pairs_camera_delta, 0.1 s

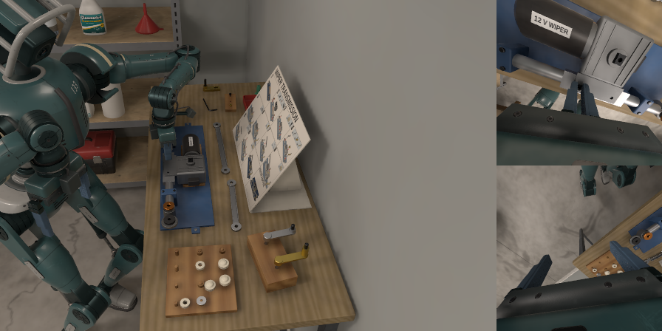R -384 96 899, -5 76 64, 36 -59 72, 110. L -253 -35 1336, -4 76 65, 28 63 -72, 8. Base. Camera 928, 4 -76 -65

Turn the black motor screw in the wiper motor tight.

R: position x=+0 y=+0 z=+0 | L: position x=+1 y=+0 z=-1 rotation rx=-1.4 ry=+21.4 rz=+18.7 grip=-8 | base forward=+0 left=+0 turn_left=+0.0
